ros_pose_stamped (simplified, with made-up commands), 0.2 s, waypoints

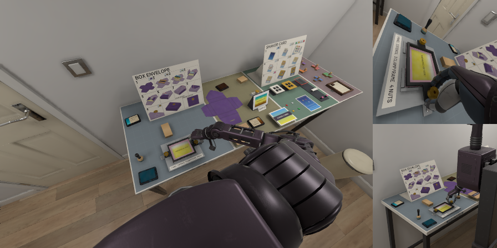R 352 -230 38, 0 -1 -100, 72 69 -1, 30, tips 12 18 104, 20 61 105, 5 61 105, -8 34 55, -18 33 49. Base. Head -29 57. Camera 111 -37 711, 47 -26 -84, -48 -88 0
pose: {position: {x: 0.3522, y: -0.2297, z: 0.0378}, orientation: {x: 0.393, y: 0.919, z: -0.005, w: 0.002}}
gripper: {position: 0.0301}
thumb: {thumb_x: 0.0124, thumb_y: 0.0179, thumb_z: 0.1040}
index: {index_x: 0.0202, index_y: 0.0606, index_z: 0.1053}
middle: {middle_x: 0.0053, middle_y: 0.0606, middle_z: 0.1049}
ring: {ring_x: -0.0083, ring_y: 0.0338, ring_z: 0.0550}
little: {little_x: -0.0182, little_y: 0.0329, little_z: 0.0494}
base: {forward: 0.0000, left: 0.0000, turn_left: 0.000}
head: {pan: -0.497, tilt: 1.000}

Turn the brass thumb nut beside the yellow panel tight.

pose: {position: {x: 0.3528, y: -0.2342, z: 0.0385}, orientation: {x: 0.172, y: 0.985, z: -0.004, w: -0.001}}
gripper: {position: 0.0217}
thumb: {thumb_x: 0.0130, thumb_y: 0.0222, thumb_z: 0.1040}
index: {index_x: 0.0194, index_y: 0.0565, index_z: 0.1053}
middle: {middle_x: 0.0053, middle_y: 0.0566, middle_z: 0.1049}
ring: {ring_x: -0.0083, ring_y: 0.0340, ring_z: 0.0546}
little: {little_x: -0.0181, little_y: 0.0331, little_z: 0.0494}
base: {forward: -0.0001, left: -0.0001, turn_left: 0.000}
